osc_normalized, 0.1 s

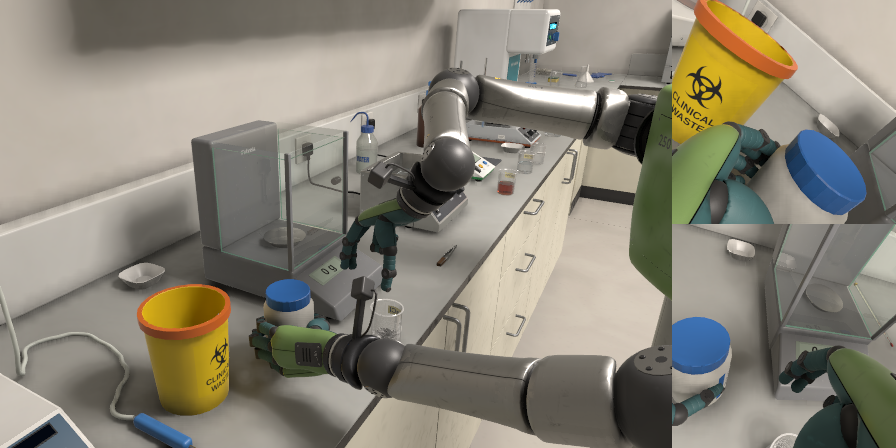R 566 -19 1051, 18 17 -97, 55 -84 -4, 82, tips 15 -2 124, 24 95 125, 7 96 125, -10 40 66, -22 39 59. L 689 7 974, 16 -95 -27, -98 -17 1, 70, tips 15 -5 124, 21 -90 125, 4 -90 125, -13 -90 122, -27 -87 109. Camera 623 745 1448, -1 -92 -38, -100 1 0

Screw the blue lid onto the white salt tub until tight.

[-0.039, -0.025, -0.010, 0.030, -0.043, 0.090, -0.72, 0.000, 0.000, 0.000, 0.000, 0.000, 0.000, 0.000, 0.000, 0.000, 0.000, 0.000, 0.000, 0.000, 0.000, 0.000, 0.018, 0.004, -0.021, 0.000, 0.000, 0.000, -0.15, 0.000, 0.000, 0.000, 0.000, 0.000, 0.000, 0.000, 0.000, 0.000, 0.000, 0.000, 0.000, 0.000, 0.000, 0.000]
